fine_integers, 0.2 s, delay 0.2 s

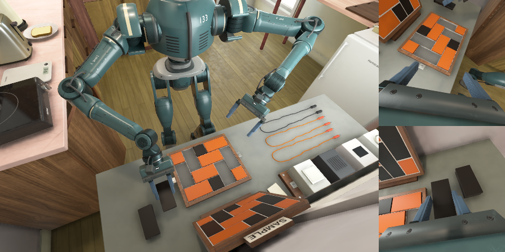R 618 -209 69, 70 10 -70, 15 -99 0, 48. L 434 146 124, 27 -62 -74, -92 -39 -1, 110. Base. Camera 807 -175 739, -55 15 -82, 25 97 1
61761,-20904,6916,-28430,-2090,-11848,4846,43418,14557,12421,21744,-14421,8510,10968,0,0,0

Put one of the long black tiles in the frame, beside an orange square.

56506,-14367,6411,-28471,-1977,-11856,4080,42472,21794,17482,23652,-12594,8730,11000,2,-6,-2
